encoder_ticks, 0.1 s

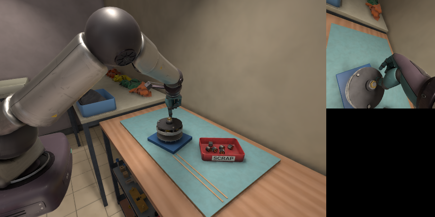R joints 25 55 58 88 -28 32 -34, 589 210 145, -1 0 -100, 45 89 0, 12, tips 13 29 124, 15 70 126, 6 43 74, -10 40 66, -21 39 59. Torso joints 645. Base. Camera 273 -458 502, 35 84 -41, 92 -40 -3
2328,2675,2706,3052,1731,2409,1659,12,13,29,124,15,70,126,6,43,74,-10,40,66,-21,39,59,645,0,0,2048

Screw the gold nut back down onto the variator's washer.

2298,2608,2621,3090,1742,2324,1797,20,12,21,125,15,70,126,6,43,74,-10,40,66,-21,39,59,645,0,0,2048
